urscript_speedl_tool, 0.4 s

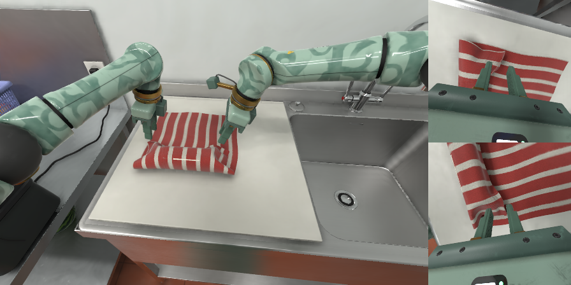R 26 378 396, -35 94 3, 11 1 99, 27. L -190 385 423, -18 98 2, 10 0 99, 30. Base. Head -10 46. Camera 479, 0 72 70, 100 0 0

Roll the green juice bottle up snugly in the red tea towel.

speedl(in_tool([0.165, -0.062, 0.025, 0.00, -0.08, -0.02]), a=5) # right
rq_move(19) # right
speedl(in_tool([0.081, -0.130, -0.104, -0.01, 0.00, 0.00]), a=5) # left
rq_move(130) # left
set_base([0.000, 0.000, 0.000])
set_head([0.00, 0.00])
